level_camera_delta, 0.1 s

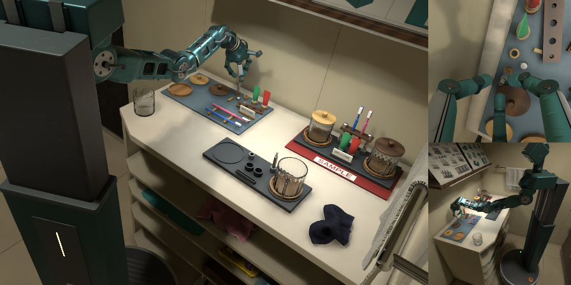R 166 714 1326, 23 96 17, -77 28 -57, 28, tips 0 -22 152, 19 11 152, -19 11 152. Base. Camera 821, 5 63 77, 100 -8 0

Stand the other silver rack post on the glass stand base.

R500522500500500500499t500500500i500500500m499500500 B500500500
